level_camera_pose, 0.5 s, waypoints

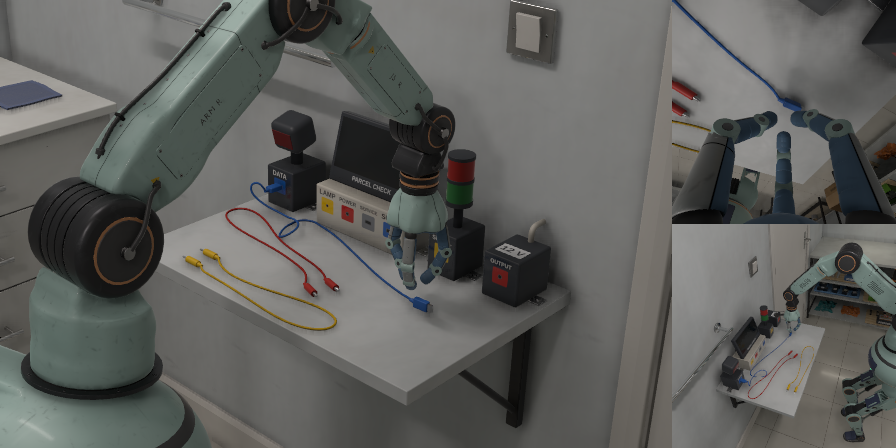R 132 826 1550, 0 100 -1, 67 0 -74, 19, tips 0 -18 147, 15 9 147, -15 9 146. Base. Camera 1666, 0 43 90, 100 -1 0
R533706638500600499567500426019t500500500i500500500m500500500 B500500500

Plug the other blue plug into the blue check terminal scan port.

R533715641500600500574500432020m500501500
